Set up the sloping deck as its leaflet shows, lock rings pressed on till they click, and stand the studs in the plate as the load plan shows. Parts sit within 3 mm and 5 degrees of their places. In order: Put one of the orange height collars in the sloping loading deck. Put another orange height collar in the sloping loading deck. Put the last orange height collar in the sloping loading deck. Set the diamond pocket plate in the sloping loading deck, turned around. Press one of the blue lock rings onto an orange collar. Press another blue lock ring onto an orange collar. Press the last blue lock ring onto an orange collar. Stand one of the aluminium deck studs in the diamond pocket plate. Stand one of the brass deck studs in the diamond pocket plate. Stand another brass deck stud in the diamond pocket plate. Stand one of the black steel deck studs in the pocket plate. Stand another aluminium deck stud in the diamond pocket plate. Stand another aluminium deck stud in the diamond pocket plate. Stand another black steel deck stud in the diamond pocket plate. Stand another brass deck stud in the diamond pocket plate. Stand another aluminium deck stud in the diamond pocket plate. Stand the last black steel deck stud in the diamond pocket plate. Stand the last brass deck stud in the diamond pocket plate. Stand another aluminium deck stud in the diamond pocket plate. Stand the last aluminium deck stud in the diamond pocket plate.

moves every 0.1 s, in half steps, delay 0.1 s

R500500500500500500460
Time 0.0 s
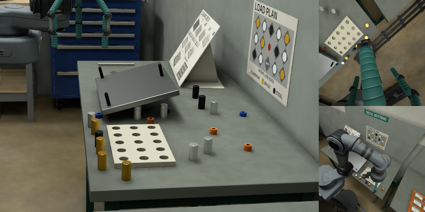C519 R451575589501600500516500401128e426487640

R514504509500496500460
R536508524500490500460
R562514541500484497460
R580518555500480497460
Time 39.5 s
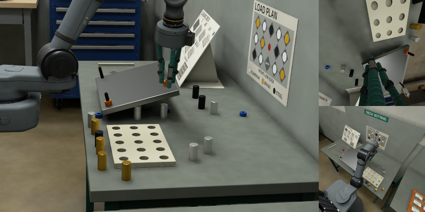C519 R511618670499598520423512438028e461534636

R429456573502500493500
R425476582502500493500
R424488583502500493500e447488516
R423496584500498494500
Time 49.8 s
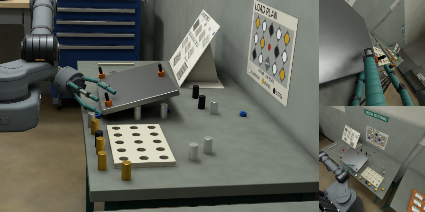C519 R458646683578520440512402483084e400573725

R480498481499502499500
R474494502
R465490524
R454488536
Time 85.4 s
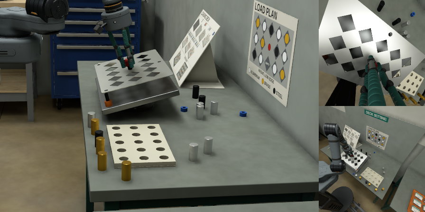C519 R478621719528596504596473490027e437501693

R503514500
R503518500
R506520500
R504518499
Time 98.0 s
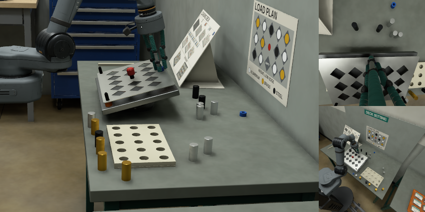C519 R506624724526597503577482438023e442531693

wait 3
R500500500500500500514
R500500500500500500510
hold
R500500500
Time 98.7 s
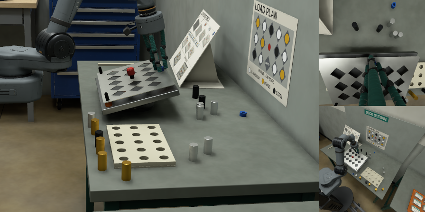C519 R506624724526597504577482439031e442531693

hold
hold
R492466500
R486434497500502500507
R503424489500504497500
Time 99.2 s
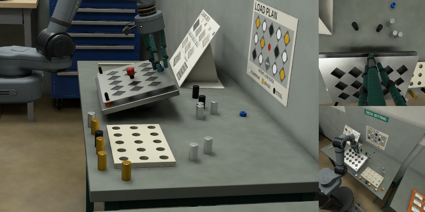C519 R506622724526597503577482439033e440531693

R532440479503504494500
R566482475505506493500
R588520469503508492500
R596540469505508490500
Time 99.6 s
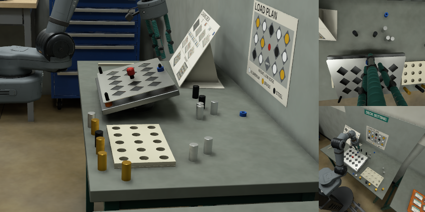C519 R511610721529595505574480436040e440530690

R598544470506508489500
R596544469506508489500
R596542469506508489500
R596542469505508487500
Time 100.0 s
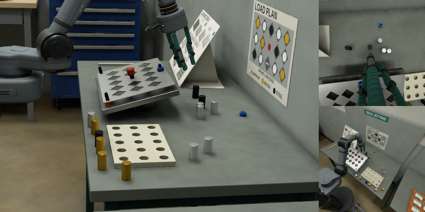C519 R532619715535593506569479431040e453536690

R596542469505508487500
R596542469506508489500
R598542470508508488500
R598544470506508486500
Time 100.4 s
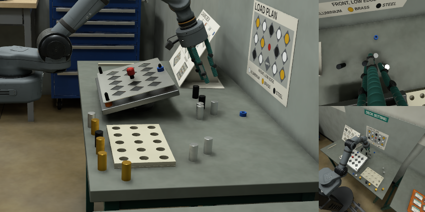C519 R552627708541591507563477426040e467546689

R593544472505508487500
R574544481503506492500
R554544491502504493500
R534540499
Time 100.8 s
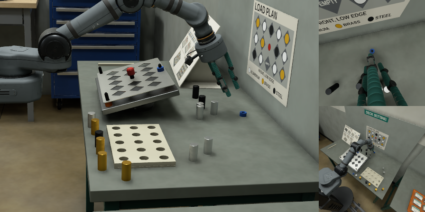C519 R570637703547588508558476422040e479560688

R524534503
R513520502
hold
hold
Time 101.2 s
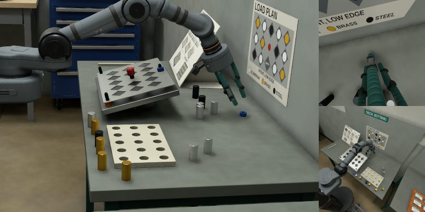C519 R576644703549587508557475421040e483567689

hold
hold
R519520497
R534538496
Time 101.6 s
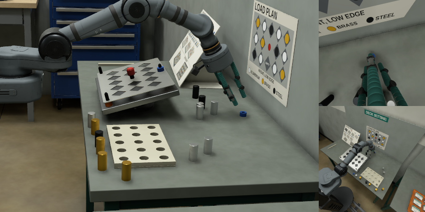C519 R576644703549587508556475421040e483566689

R537546499
R532538503
R525528504
R520522504
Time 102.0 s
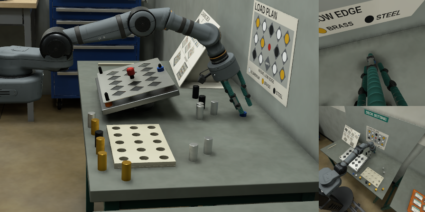C519 R583652703549587508557475421040e489579691

R513514502
hold
hold
R500500500500500500474
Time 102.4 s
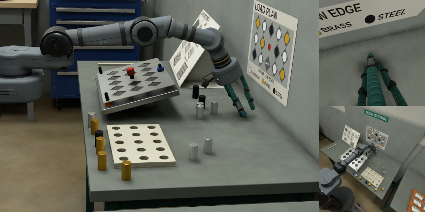C519 R585655703549587508557475421040e491586692

hold
hold
hold
hold
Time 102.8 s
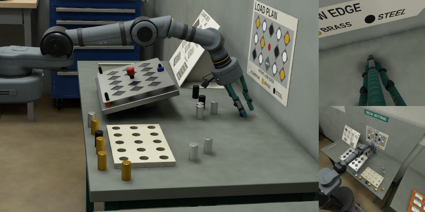C519 R585655703549587508557475421030e491586692

hold
hold
hold
R482470501
R459440502501500499500
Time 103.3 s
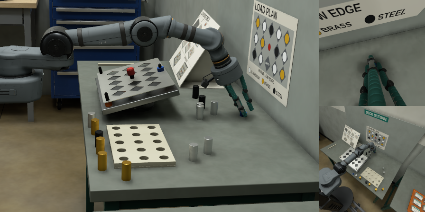C519 R585655703549587508557475421028e491586692

R434426511
R420434522501502499500
R414440533501502499500
R409440534501502499500
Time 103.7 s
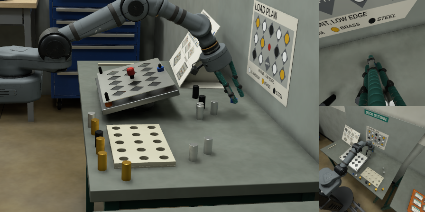C519 R573641705552585508555474421028e480562690

R408440533501504499500e422424501
R408440533501504499500e421432502
R409440534501502499500
R411442536501502499500
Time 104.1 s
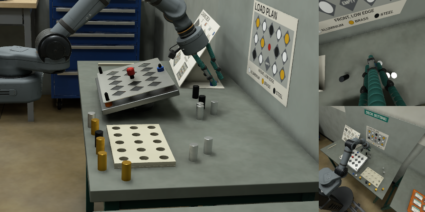C519 R554628712555583508552473419028e463544690

R411442536500504500500
R409444537500504500500
R406448537500504497500
R405454538500504497500
